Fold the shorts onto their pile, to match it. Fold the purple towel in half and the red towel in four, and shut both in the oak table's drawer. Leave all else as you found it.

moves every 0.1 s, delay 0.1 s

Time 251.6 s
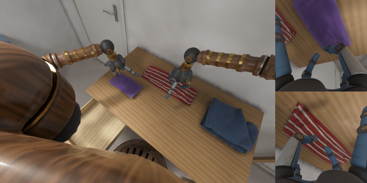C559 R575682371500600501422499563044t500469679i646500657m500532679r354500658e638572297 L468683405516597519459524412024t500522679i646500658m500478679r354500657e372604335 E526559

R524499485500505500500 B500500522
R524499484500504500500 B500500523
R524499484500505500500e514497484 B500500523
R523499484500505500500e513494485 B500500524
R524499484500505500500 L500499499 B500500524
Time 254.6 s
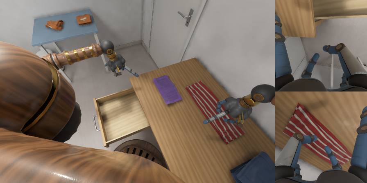C559 R638682312500600501465499594044t500469679i646500657m500532679r354500658e672561227 L468683406516597519459524412024t500522679i646500658m500478679r354500657e371605335 E526559

R509499484500503500500 B500500515
R508499485500503500500e500497490 B500500514
R507499485499503500500e500495492 B500500513
R506499486499502500500 B500500512
R506500488500502500500 B500500511
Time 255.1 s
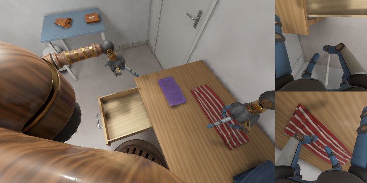C559 R643682304500600500470500596044t500469679i646500657m500532679r354500658e673559219 L468683406516597519459524412024t500522679i646500658m500478679r354500657e371605335 E526559

R506500489500502500500 B500500511
R505500489500502500500 B500500510
R504499490500502500500 B500500508
R503499492 B500500507
R502499493500501500500 B500500506
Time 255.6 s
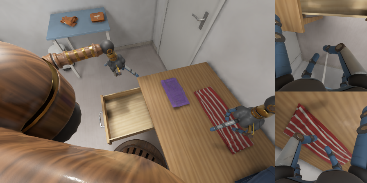C559 R646682299500600500474500597044t500469679i646500657m500532679r354500658e673558213 L468683406516597519459524412024t500522679i646500658m500478679r354500657e371605335 E526559

R502500494 B500500505
R502500495500501500500 B500500504
R502499496 B500500503
B500500502
hold
